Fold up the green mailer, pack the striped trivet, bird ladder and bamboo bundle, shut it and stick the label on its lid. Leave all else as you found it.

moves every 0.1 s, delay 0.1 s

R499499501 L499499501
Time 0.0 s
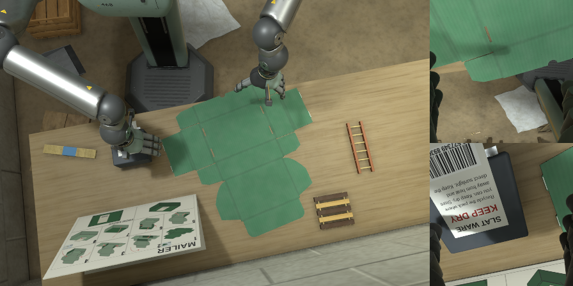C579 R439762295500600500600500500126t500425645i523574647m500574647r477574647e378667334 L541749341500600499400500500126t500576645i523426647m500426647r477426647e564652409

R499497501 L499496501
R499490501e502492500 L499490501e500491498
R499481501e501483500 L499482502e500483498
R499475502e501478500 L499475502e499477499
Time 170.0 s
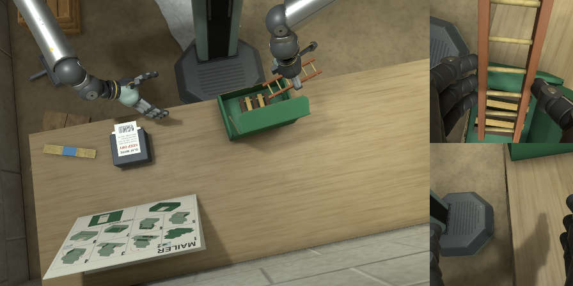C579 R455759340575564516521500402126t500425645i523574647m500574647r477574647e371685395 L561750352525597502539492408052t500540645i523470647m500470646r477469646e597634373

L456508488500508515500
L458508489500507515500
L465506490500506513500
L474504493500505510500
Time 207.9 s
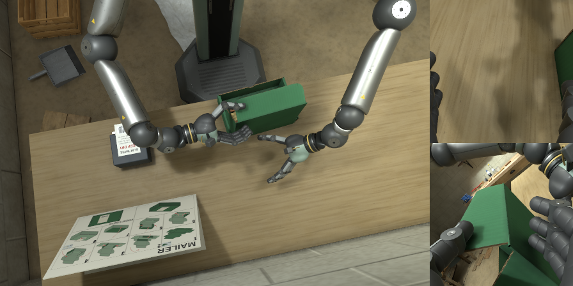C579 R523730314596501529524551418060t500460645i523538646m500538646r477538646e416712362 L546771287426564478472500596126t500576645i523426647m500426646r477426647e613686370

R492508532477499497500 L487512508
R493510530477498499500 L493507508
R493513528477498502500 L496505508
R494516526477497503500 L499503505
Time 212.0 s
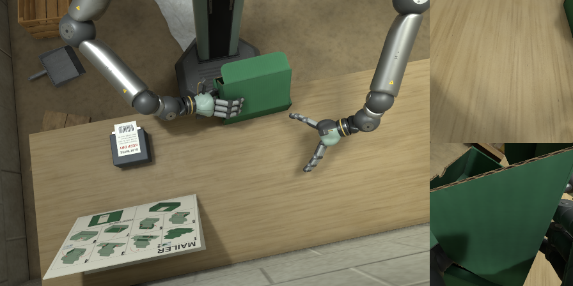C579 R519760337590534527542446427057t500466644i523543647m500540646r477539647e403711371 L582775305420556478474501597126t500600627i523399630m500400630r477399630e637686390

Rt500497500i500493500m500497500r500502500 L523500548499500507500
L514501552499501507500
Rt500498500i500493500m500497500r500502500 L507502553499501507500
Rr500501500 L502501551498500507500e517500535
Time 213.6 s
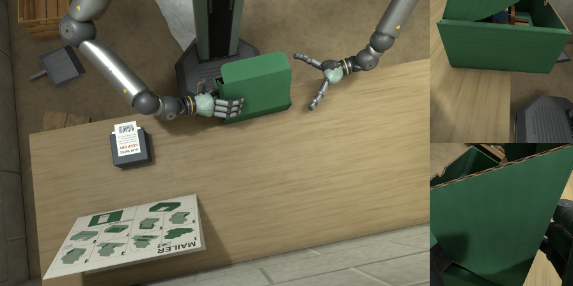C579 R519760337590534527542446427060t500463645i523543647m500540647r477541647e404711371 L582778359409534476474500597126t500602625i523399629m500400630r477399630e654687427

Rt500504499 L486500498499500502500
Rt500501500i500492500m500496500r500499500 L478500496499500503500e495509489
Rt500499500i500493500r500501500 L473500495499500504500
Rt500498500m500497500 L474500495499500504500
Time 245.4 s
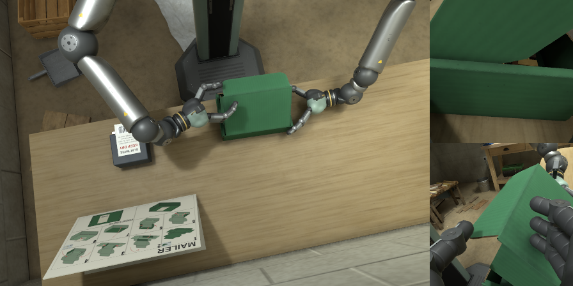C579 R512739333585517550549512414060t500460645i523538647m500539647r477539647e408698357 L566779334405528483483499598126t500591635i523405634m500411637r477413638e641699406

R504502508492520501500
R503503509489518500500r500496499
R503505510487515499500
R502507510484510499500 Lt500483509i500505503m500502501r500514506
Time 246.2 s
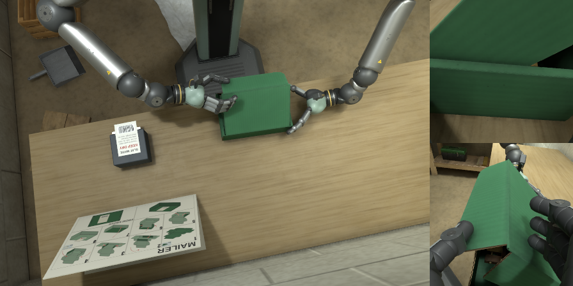C579 R514745338595526516522477405060t500460645i523538647m500539647r477536646e391702378 L566779335405528484483499599126t500590635i523405635m500411636r477413638e641699406

R500501502498499500500
R500500501
Rr500500501
R500500501499500500500
R500502502496499500500
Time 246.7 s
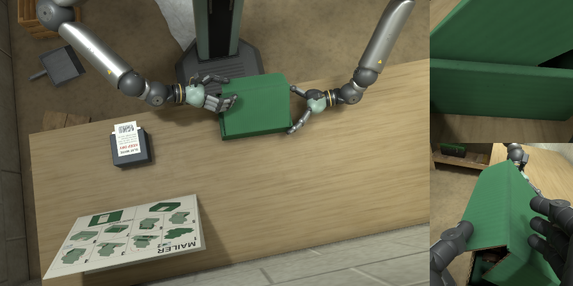C579 R514745339595526516523475406060t500460645i523538647m500539647r477537647e391702378 L566779335405528484483499599126t500590635i523405635m500411636r477413638e641699406

R500506502493498499500
R500509501489497499500
R501511500486497499500
R501511498488497499500r500501500
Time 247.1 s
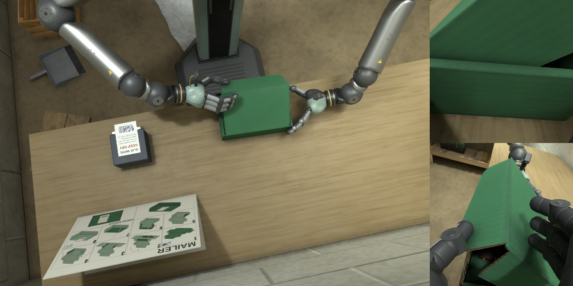C579 R514748339595527516526463411060t500461645i523538647m500539647r477537647e392703378 L566778335405528484483499599126t500590635i523405635m500411636r477413638e641699406

R501511496491498500500
R502508495495499501500t500500499
R501506496
R500503498
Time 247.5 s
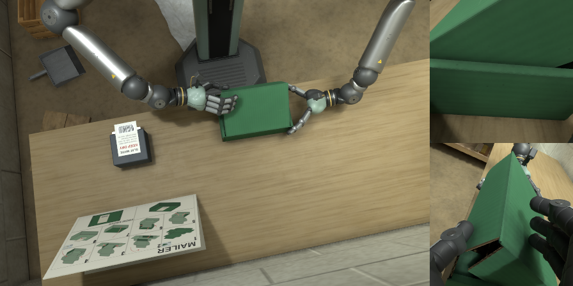C579 R515753337595529515528454416060t500460645i523538647m500539647r477537647e394704377 L566778334405528483482499598126t500590635i523405634m500410636r477413638e641700406

R500501500 Lm500504502r500516507
R500500500499500500500
hold
hold
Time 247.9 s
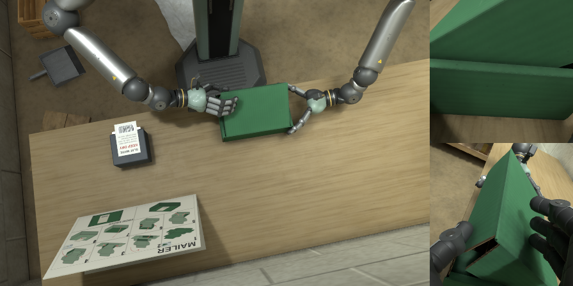C579 R515753337594529515528453416061t500460644i523538647m500539647r477538647e394704377 L566778334405528483482499598126t500590635i523405634m500410636r477413638e641700406

R500500498501500501500t500500501
R500502496502500502500
R501504494503500502500
R501504493502500502500
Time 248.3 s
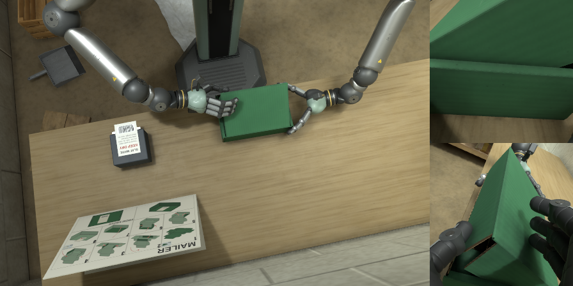C579 R515754335594530516529456415062t500459645i523538647m500539647r477538647e395705375 L566778334405528483482499598126t500590635i523405634m500410636r477413638e641700406

R501504494501500502500t500502500
R501503496t500503500
R501502498t500502500
Rt500505500i500498500m500498500r500497500
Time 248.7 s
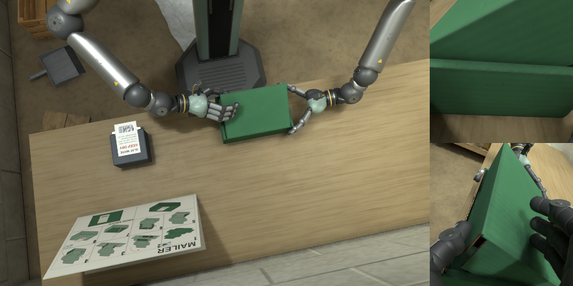C579 R515756333593532517530458414062t500458645i523538647m500539647r477539647e397705373 L566779334406528482482499598126t500589636i523405634m500410636r477413638e641700406

Rt500508499i500496499m500496499r500496499 Lt500486507r500517508
hold
Ri500497500m500497500r500495499
Rt500504500r500496500
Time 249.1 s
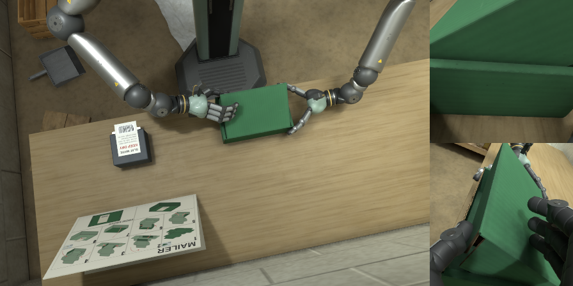C579 R515756333593532517530458414056t500461645i523535646m500535646r477538647e397705373 L566779334406528482482499598126t500589636i523405634m500410636r477412638e641700406

Rt500502500i500500501m500500501r500497500
Rt500501500i500501500m500501500
R500503502499499501500r500498500
R501506504497498501500t500501500i500501500m500501500
R501509505494497500500t500501500i500501500m500501500
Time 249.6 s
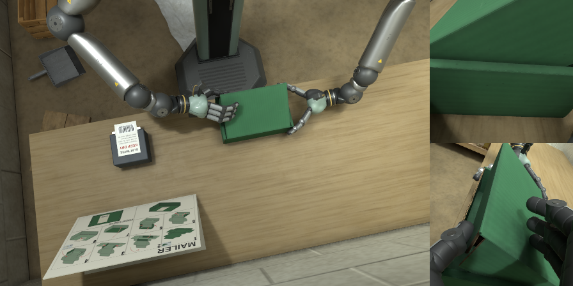C579 R515756333593533517531457415057t500461645i523535646m500535646r477538647e397705373 L566779334406528482482499598126t500589636i523405634m500410636r477412638e641700406

R502511506493497500500t500501500
R503508506500499501500t500501500m500501500
R503504505509503502500i500501500 Lt500487506i500506504m500505503r500518508
R504502505516505503500
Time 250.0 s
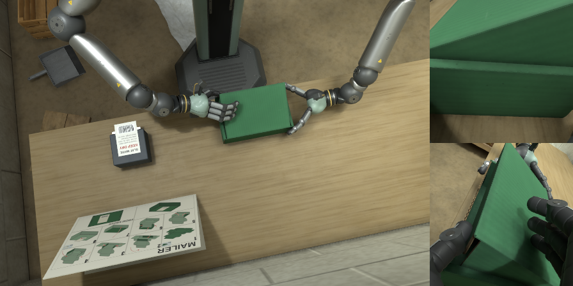C579 R516760334592534517532454417060t500459645i523535646m500536646r477540646e398707373 L566779334406528482482499598126t500589636i523405634m500410636r477412638e641700406

R504501504519506503500t500504500i500499500r500495500
R504502503518506503500t500507499i500498500m500498500r500494500
R504505504516506503500t500510499i500497500m500497500r500492500
R503507504513504503500
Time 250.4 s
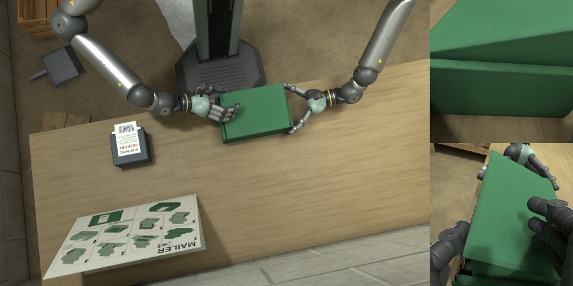C579 R517760335593534517525479405059t500458645i523534646m500535646r477542646e399709375 L566779334406528482481499598126t500589636i523405634m500410636r477412638e641700406

R502507503508502502500
R501504503t500504500i500502500m500501500r500495500
R500502503502500500500t500495500i500505500m500504500r500501500
hold
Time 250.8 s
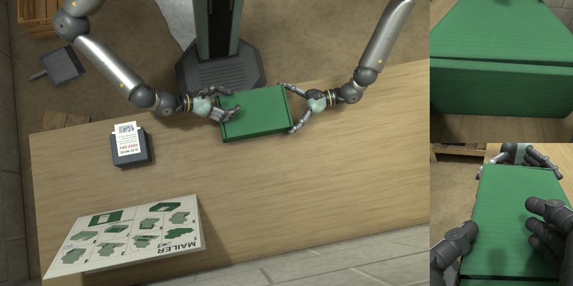C579 R517762335592534517523485404050t500466644i523534646m500534646r477538646e399710375 L566779334405528483482499598126t500589635i523405634m500411636r477413638e641700406

R500501503
hold
R500499501500500500500 L500499501500500500500
Rt500499501r500499501
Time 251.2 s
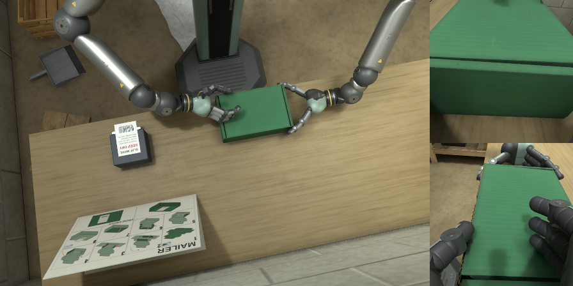C579 R517762335592534517523486404059t500461644i523537646m500537646r477539646e399710375 L566779334406528483482499598126t500589635i523405634m500411636r477413638e641700406

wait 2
Rr500499500
hold
R500500502
R500501502501499500500 L499500501
hold
R500501502
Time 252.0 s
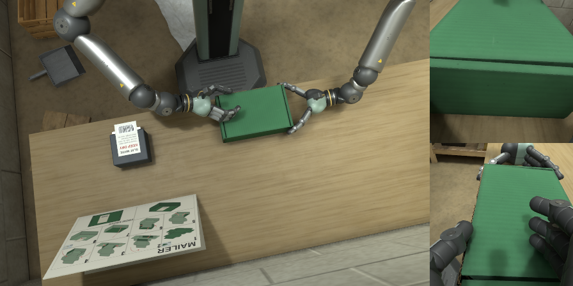C579 R517762335592534518524486404060t500460645i523538646m500537646r477539647e400710374 L566779334406528482481500598126t500590635i523406634m500411636r477413638e641700406

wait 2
Rr500498499
Rr500497499 Lt500487507i500504503r500518508
R500503502
R500505502
R500506502
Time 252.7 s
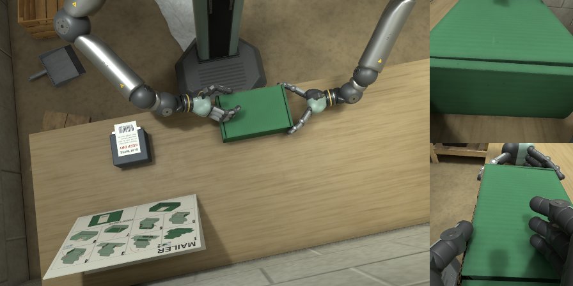C579 R518763336592534518524486404060t500460645i523538646m500537646r477539646e400710374 L566779334406528482481500598126t500590635i523405634m500411637r477414638e641700406

R500506502r500496500
R499507502
R499509502r500497501
R500499501501500501500 L500499500500500500500
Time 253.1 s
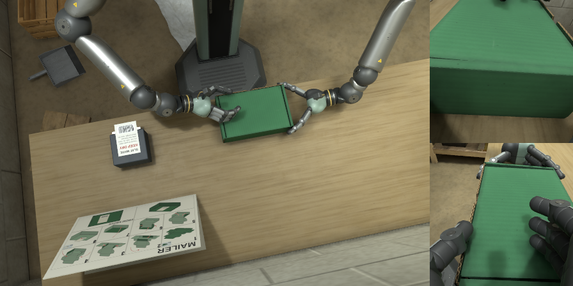C579 R518763335593533517524484404060t500460645i523538646m500537646r477538646e400711374 L566779334406528482481500598126t500590635i523405634m500411637r477414638e641700406

Rr500497501
Rr500496501
R500500502r500498501 L500499501
hold
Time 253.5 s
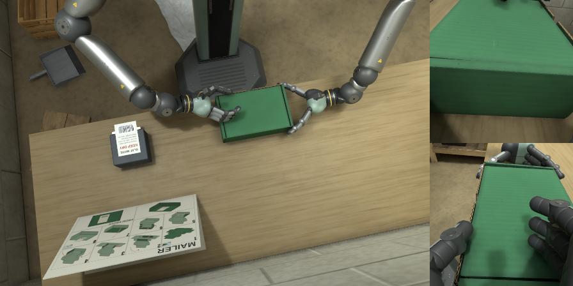C579 R517763335593534517523485404060t500460645i523538646m500537646r477537647e400710375 L566779334406528482481500598126t500590635i523406635m500412637r477414639e641700407

hold
R500500502502500501500t500502500i500498500m500498500r500496500 Lt500491505i500502501m500502501r500511505
Rt500506499i500495500m500495500r500494499 Lt500498501i500501500m500501500r500502501
Rt500509499r500494499 Lt500501500i500499500m500499500r500499500
Rt500505500i500495500m500495500 Lt500501499i500499499m500499499r500499499
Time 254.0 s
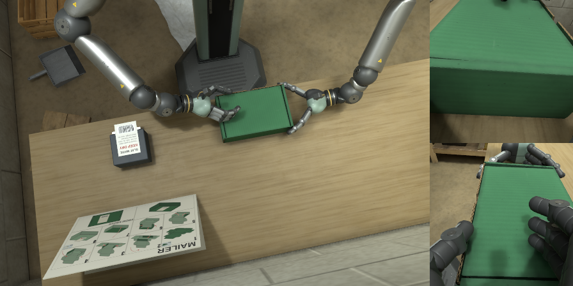C579 R517763335592534517523486404054t500463645i523535646m500535647r477537647e400710374 L566779334406528482481500598126t500591634i523406634m500411636r477413638e641700406

R500501503t500505500i500495500m500495500 Li500498499m500499499
Rt500504500i500495500m500495500 Lt500500499m500499499r500500499
Lt500504497m500495498r500496498
Lt500509492i500497498m500490495r500488493
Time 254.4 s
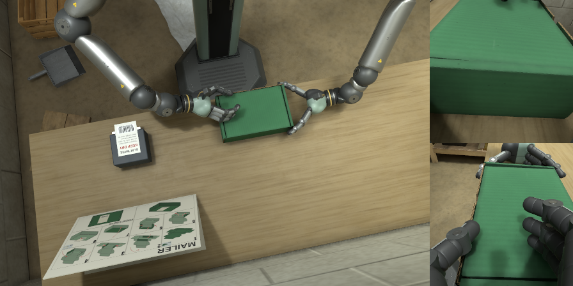C579 R518763335592534517523486404043t500469645i523530647m500529647r477536647e400710375 L566779334406528482481500598126t500592633i523403633m500410635r477412637e641700406

Lt500510492i500496497m500490494r500487492
Lt500507494
Rr500495500 Li500497497m500496497
hold
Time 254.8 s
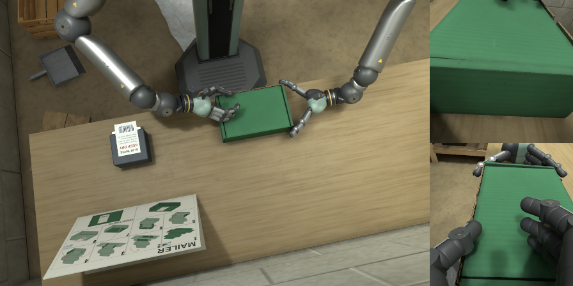C579 R518763335592534517523486404041t500470645i523528647m500528647r477536647e400710375 L566779334406528482481500598126t500602625i523399630m500399630r477399629e641700406

Lr500499499
hold
L501499501
L507499503
Rt500503500i500499500m500499500r500498500 L515498504500500499500
Rt500507499i500496499m500496499r500496499 L523497506500499498500
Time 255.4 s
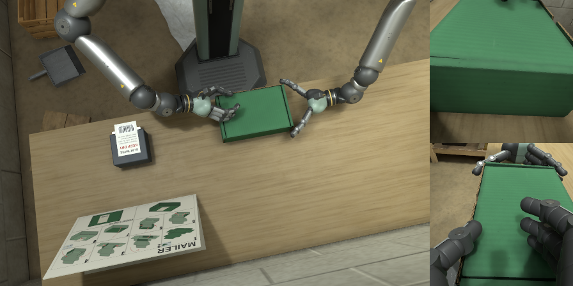C579 R518763335592534517523486404040t500470645i523528647m500528647r477536647e400710375 L568778335406528482481500598126t500602625i523399629m500398628r477399629e642699407

Rt500511498i500494499m500494499r500493499 L528495508500499497500
Rt500498500i500501500m500501500r500494499 L533491511501499495500
Rt500495501r500490500 L536486514502499492500
Rr500489500 L538481519502499490500
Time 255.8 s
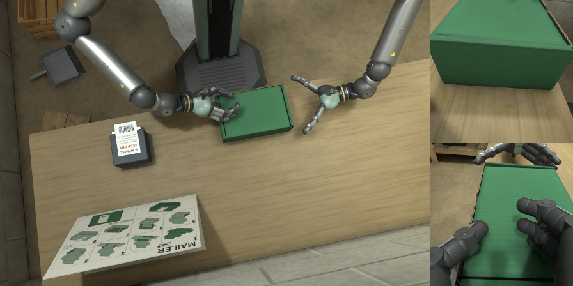C579 R518763335592534517523486404032t500475644i523526646m500525646r477536647e400710375 L582776339408534481479500598126t500602625i523399629m500398628r477399629e649691414

R499498502r500488500 L537475522502499488500
R496491503r500488498 L533470527503500488500e519461527
R491482501501500501500r500491498 L526464531503500489500e516461534
R484472499500500502500r500500499 L517458534502501490500
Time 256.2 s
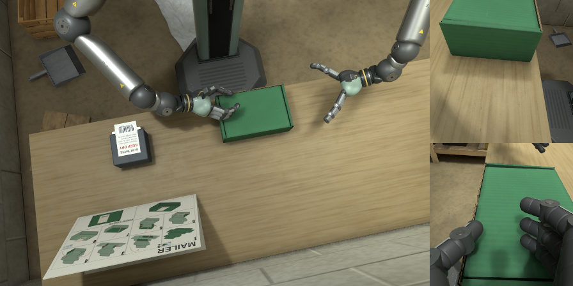C579 R517760336592534518524487404039t500471645i523528646m500528646r477524646e398708375 L597765349415550481478500598126t500602625i523399629m500398628r477399629e657674428

R475469497497500503500r500504501 L510455536502502492500
R460479494491502506500r500505501 L508454537502502493500
R448489491485504509500 L507456535502502493500
R444496491482505511500 L505464529501502494500
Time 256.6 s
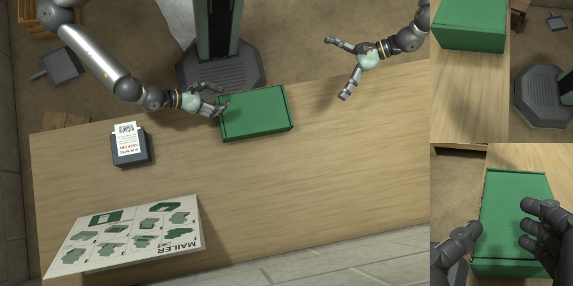C579 R503751333590543512522480405039t500471645i523528646m500528646r477527646e386695380 L602746364422560483479500598126t500602625i523399629m500398628r477399629e659664448

R443498489481505511500 L504474521501501496500
R444499489482505511500 L502487510
R444499489482505511500 L500496502501501500500
R444499489481505511500
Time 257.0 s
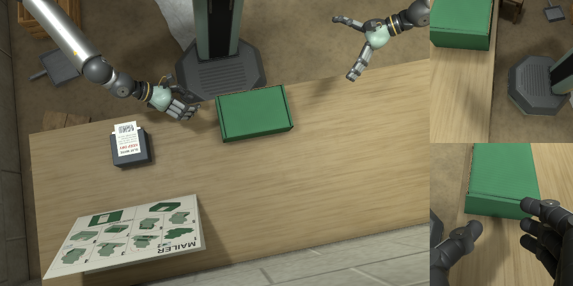C579 R478750328581557491521457412039t500471645i523528646m500528646r477528646e375674391 L603737372425565484479500598126t500602625i523399629m500398628r477399629e658663455

R443499489481505511500
R443500490481505511500
R444500491481505511500
R444500491481506511500e500468512
